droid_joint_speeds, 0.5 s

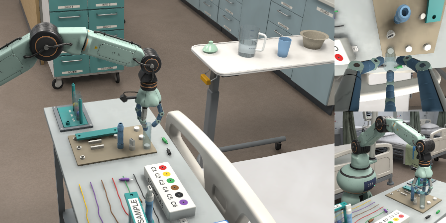R joints 17 45 57 2 70 -62, 606 -186 114, 0 -1 -100, 72 70 0, 31, tips 0 -24 147, 21 12 147, -20 12 147. Torso joints 270. Base. Camera -128 -1489 1018, 46 74 -49, 86 -51 5

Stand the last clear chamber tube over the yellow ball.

[0.00, -0.03, -0.02, 0.00, 0.05, 0.00, 0.92, 0.000, 0.021, -0.008, -0.029, -0.015, -0.015, 0.029, -0.015, -0.015, 0.000, 0.000, 0.000, 0.000]
